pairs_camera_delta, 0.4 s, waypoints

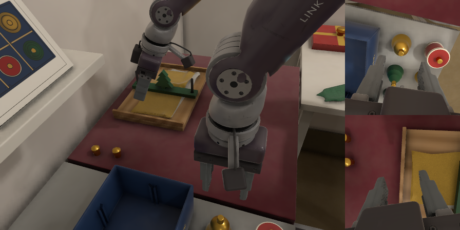R -81 -70 730, -30 70 65, 11 -65 75, 50. L 88 116 458, 6 76 64, 95 16 -28, 51. Base. Camera 533, -6 -76 -64

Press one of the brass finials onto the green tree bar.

R: position x=-35 y=+88 z=-45 rotation rx=-0.6 ry=-8.3 rz=-3.7 | L: position x=+0 y=+0 z=+0 rotation rx=+0.0 ry=+0.1 rz=-0.1 | base forward=+0 left=+0 turn_left=+0.0
